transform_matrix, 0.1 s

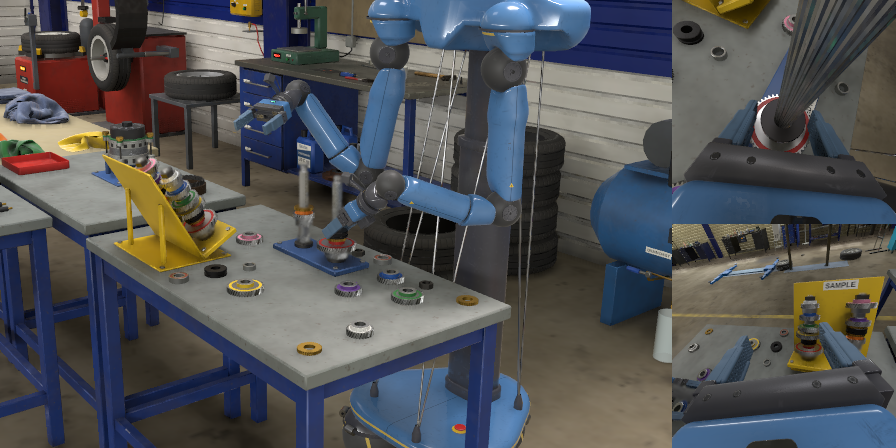R 460 -356 344, 91 28 -31, 30 -95 0, 94. L 384 -64 105, 19 -72 -67, -97 -26 0, 71. Base. Camera 1770 1694 815, -59 -75 -30, -79 62 1
right matrix: 0.297 0.298 0.907 0.460 0.092 -0.955 0.283 -0.356 0.950 0.000 -0.311 0.344; gripper: 0.094
left matrix: 0.174 -0.966 0.192 0.384 -0.646 -0.260 -0.718 -0.064 0.743 0.001 -0.669 0.105; gripper: 0.071
base: 0.000 0.000 0.000

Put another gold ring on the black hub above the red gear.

left matrix: 0.174 -0.966 0.193 0.382 -0.647 -0.260 -0.717 -0.058 0.742 0.000 -0.670 0.110
